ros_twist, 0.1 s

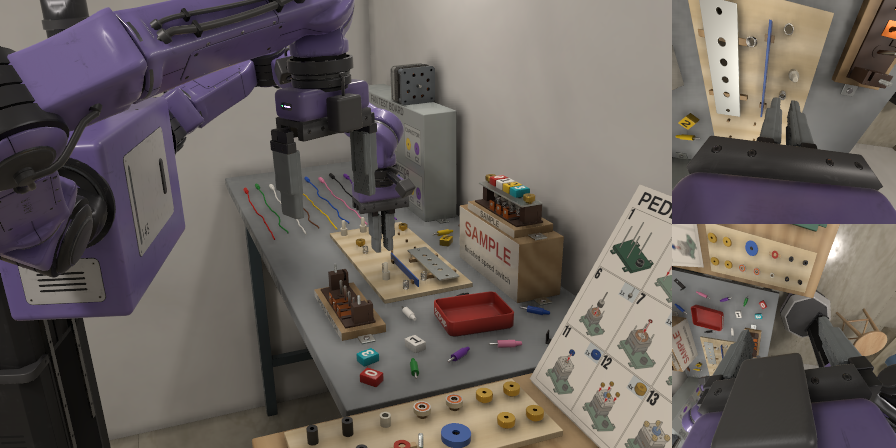R 410 -246 313, 1 0 -100, -76 -65 0, 94. L 483 207 65, 0 -1 -100, -95 -30 0, 13. Base. Camera 441 -968 545, -3 94 -35, 100 1 -6

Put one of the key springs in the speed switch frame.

right_twist: {linear: {x: 0.000, y: 0.000, z: 0.000}, angular: {x: 0.00, y: 0.00, z: 0.00}}
right_gripper: {position: 0.094}
left_twist: {linear: {x: 0.000, y: 0.000, z: 0.000}, angular: {x: 0.00, y: 0.00, z: 0.00}}
left_gripper: {position: 0.013}
cmd_vel: {linear: {x: 0.000, y: 0.000}, angular: {z: 0.00}}
